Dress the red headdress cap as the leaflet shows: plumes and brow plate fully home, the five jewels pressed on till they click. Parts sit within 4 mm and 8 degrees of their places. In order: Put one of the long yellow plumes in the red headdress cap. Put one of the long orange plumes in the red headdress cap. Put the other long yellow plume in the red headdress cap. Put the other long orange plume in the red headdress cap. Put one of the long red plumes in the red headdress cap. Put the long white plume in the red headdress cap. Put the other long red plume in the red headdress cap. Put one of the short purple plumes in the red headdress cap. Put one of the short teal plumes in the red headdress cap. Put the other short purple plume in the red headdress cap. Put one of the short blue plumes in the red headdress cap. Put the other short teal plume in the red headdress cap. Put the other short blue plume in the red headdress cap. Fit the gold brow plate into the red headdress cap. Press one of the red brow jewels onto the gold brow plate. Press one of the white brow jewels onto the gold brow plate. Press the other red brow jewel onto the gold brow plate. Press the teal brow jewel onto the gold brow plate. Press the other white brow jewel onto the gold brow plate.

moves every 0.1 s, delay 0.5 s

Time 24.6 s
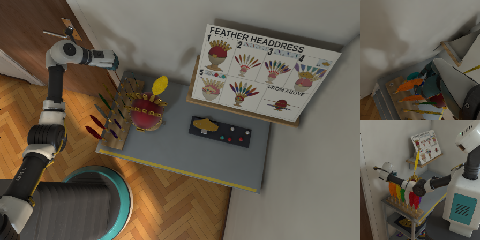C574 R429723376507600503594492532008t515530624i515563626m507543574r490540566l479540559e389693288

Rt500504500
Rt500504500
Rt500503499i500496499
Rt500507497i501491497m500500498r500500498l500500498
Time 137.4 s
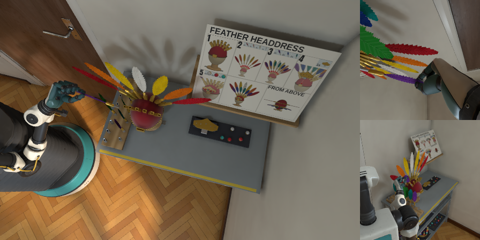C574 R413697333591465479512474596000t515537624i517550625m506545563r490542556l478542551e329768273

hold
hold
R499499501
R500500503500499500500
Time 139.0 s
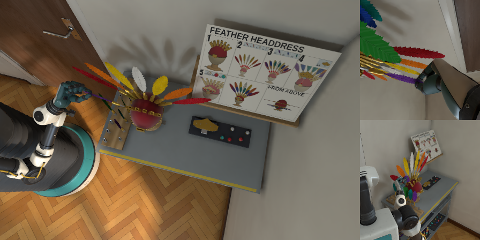C574 R417701334591464479511473596000t515537624i517550625m506545563r490543556l478542551e335766266

R502503500501500499500
R502503500
R502503500
R501503500
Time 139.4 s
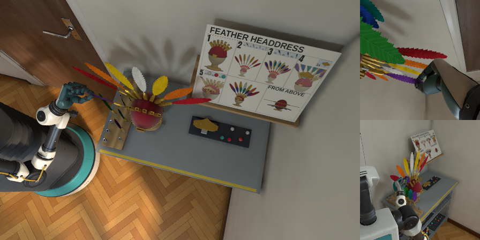C574 R418702334591464479511472595000t515537624i517550625m506545563r490543556l478542551e337764263

R501503500
R502502500
R502502500
R501501501
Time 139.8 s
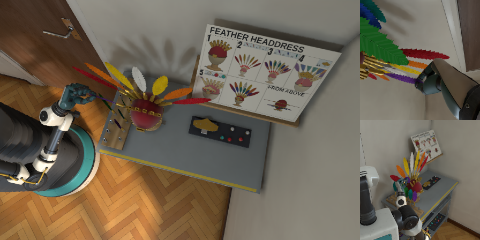C574 R420704334590463479511471595000t515537624i517550625m506545563r490543556l478542551e339763260

R499498501
hold
hold
R499499500
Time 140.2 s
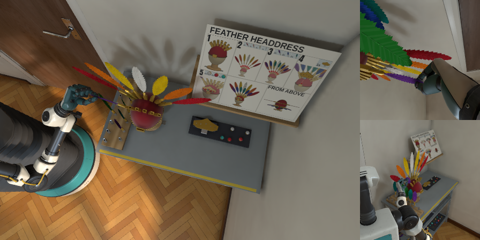C574 R421706333590463479511471595000t515538624i517550625m506545563r490543556l478542551e340762258

hold
hold
hold
Rt502506498i501494498
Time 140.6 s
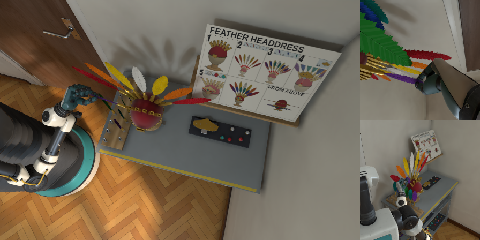C574 R421706334590463479511471595000t515537624i517550625m506545563r490543556l478542551e340762259

Rt500499500i500501500
Rt500498500i500502501
Rt500496500i499504500
Rt500491500i498512500m500499503r500499502l500499501
Rm500498505r500497504l500499503
Rt500498500i499508500m500499507r500498506l501497504
R498498501r500499505l501499505
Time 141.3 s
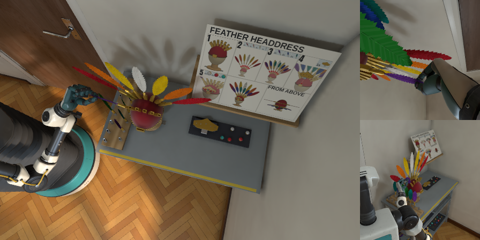C574 R421706333590463479511471595000t515536624i517552626m506545563r490543556l478542551e340762258

R491501503t501500500i500503500m500501504r500500504
R481505505m500500502r500500504l500500503
R473512510t500498500m500500502r500500502
R470519516499500500500m500500502r500500502l500500502
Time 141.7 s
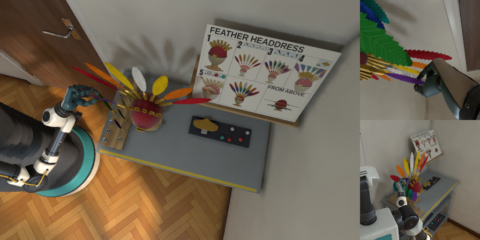C574 R421706333590463479511471595010t514528624i515562626m506543567r490541559l478540553e340762259

R480524526498499499500m500500502
R494527536498499498500
R508523537502500500500
R516517532508500503500
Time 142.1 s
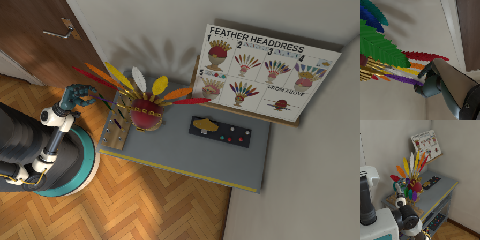C574 R416708335590463478511471595011t515529624i515565626m507543572r490540565l479539558e331766262

R520510525512501506500
R520505519515502509500
R519502514516503510500
R518501511516503510500
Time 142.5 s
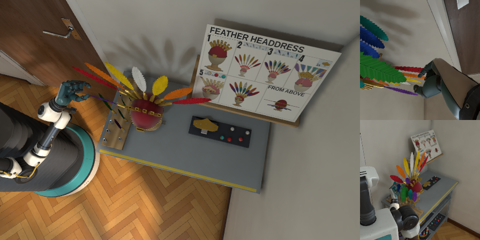C574 R409719347590462479511472595012t515528624i515566626m507543574r490540566l479539559e323769274

R517500510515503511500
R516500509515503511500
R515499508515504512500
R515499508515504512500
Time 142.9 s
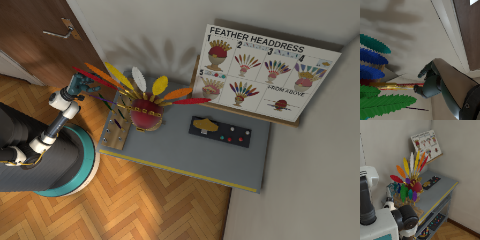C574 R418724357592476470517456588012t515528624i515566626m507543574r490540566l479539559e326768289

R514499508514504512500
R514499507514505513500
R513498507513505514500
R511498507512504514500
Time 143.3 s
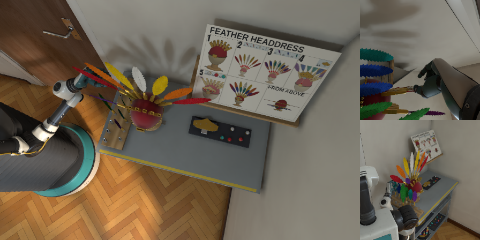C574 R427726361592502462531439573012t515528624i515566626m507543574r490540566l479539559e329764302

R510499507512504514500
R510500507512504515500
R510499508510504515500
R509499508510503516500
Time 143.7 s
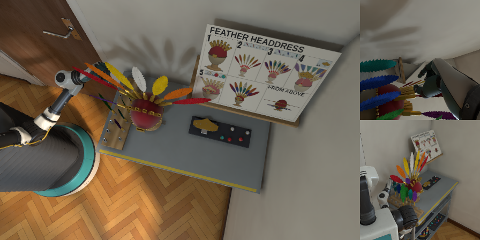C574 R433727364588525459546433559012t515528624i515566626m507543574r490540566l479539559e333759313

R508499508509503516500
R507499509508502517500
R507498509508502518500
R506498508507501518500
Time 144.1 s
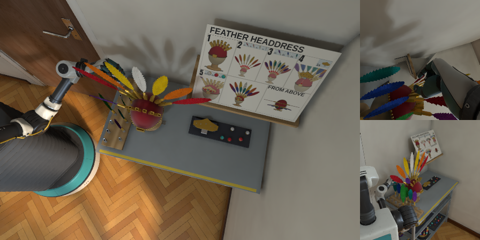C574 R439729367575553461566438542012t515528624i515566626m507543574r490540566l479539559e338752323

R506498508506500518500
R505499508506499518500
R505499509506499518500
R505499508506498517500
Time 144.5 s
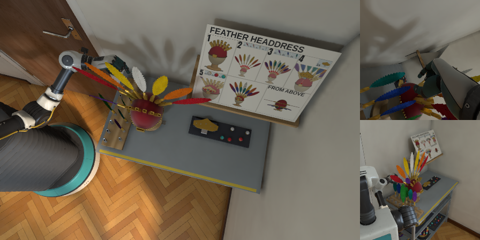C574 R442730371557575467582452532012t515528624i515566626m507543574r490540566l479539559e345743330

R503497508505497516500
R502498507505497514500
R502500506505497509500
R503504504504498503500
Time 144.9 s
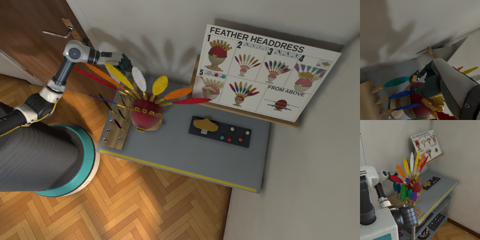C574 R444731375538589473591470530012t515528624i515566626m507543574r490540566l479539559e354733334

R502504502503499500500
R500502501
hold
R498498500500500500500
